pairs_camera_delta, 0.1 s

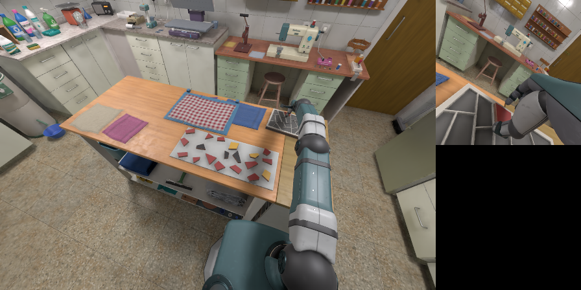R 460 -213 1019, -5 40 92, 48 -80 37, 25, tips 15 19 125, 15 75 126, 6 43 73. Base. Head 19 53. Camera 733, 0 -60 -80

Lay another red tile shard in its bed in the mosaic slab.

position x=+0 y=-7 z=-9 rotation rx=+0.0 ry=-0.1 rz=+0.0 grip=-1 thumb thumb_x=+0 thumb_y=+0 thumb_z=+0 index index_x=+0 index_y=+0 index_z=+0 middle middle_x=+0 middle_y=+0 middle_z=+1 | base forward=+0 left=+0 turn_left=+0.0
